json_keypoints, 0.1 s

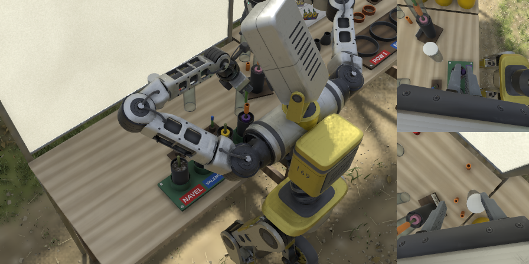R 563 -313 191, 17 24 -96, 79 -61 -1, 70. L 267 -28 270, -10 -56 -82, -98 18 0, 10. Base. Camera -386 707 1261, 49 -39 -78, -65 -76 -3
{"right": {"points": [542.2, -341.5, 305.4, 527.0, -285.4, 191.1, 598.8, -340.2, 190.4]}, "left": {"points": [278.9, 38.9, 368.8, 252.1, -25.3, 269.9, 281.5, -30.7, 269.9]}, "base": [0.0, 0.0, 0.000]}

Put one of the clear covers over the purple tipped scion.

{"right": {"points": [551.2, -363.2, 293.7, 539.3, -307.2, 179.0, 608.7, -364.9, 179.1]}, "left": {"points": [276.5, 36.2, 368.2, 251.0, -28.2, 269.2, 277.8, -33.1, 269.3]}, "base": [-0.1, 0.0, 0.000]}
